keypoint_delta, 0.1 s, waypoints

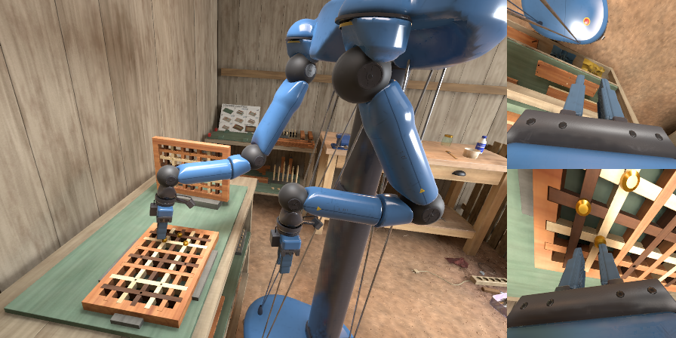R -301 578 743, -17 98 -8, 36 -1 -93, 25. L 118 529 562, -1 100 0, 11 0 -99, 24. Base. Camera 1472, 2 38 92, 100 -6 0

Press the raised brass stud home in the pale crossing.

R499518500500499507503500499 L496501499501500501500500500 B500500500
